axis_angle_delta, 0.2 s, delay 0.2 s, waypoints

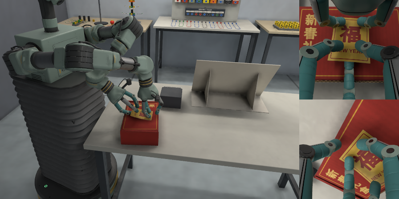R 550 21 874, 16 7 -98, -90 -40 -17, 30, tips 0 -23 147, 20 11 146, -19 12 147. L 474 -8 887, 66 29 -69, 67 -65 36, 24, tips 0 20 147, 17 -9 146, -18 -10 147. Base. Camera 928 -796 1469, -37 78 -50, 90 44 1

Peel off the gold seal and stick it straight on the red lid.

right position: 0.0 0.0 -0.7; rotation: 0.11 -0.87 0.48 0.2; gripper: 3.1; thumb: 0.0 0.0 0.0; index: 0.1 0.1 0.1; middle: -0.1 0.1 0.1
left position: -0.2 -0.1 0.4; rotation: -0.04 0.80 -0.59 0.3; gripper: 3.2; thumb: 0.0 0.2 0.0; index: 0.1 -0.1 0.0; middle: -0.7 -0.5 -0.1
base: 0.0 0.0 0.0
